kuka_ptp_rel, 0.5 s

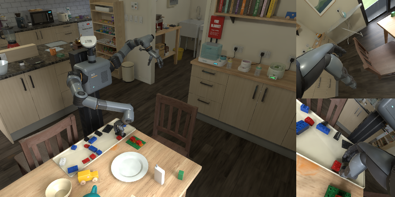R joints 76 45 -85 79 118 -97 -131, 518 -166 67, 0 1 -100, -100 5 0, 43, tips 16 17 123, 26 77 125, 6 76 125, -13 40 67. L joints 97 126 -70 116 -81 78 -151, 432 378 432, 1 0 -100, -97 -26 -1, 96, tips 17 13 122, 29 -106 123, 6 -107 125, -18 -107 121. Torso joints 610. Base. Camera 1450 -943 1106, -54 66 -52, 77 64 0

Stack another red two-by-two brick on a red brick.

R: PTP_REL {A1 -0.06, A2 0.25, A3 -0.21, A4 1.08, A5 -0.83, A6 -0.49, A7 -1.16}
R: GRIP(43.4)
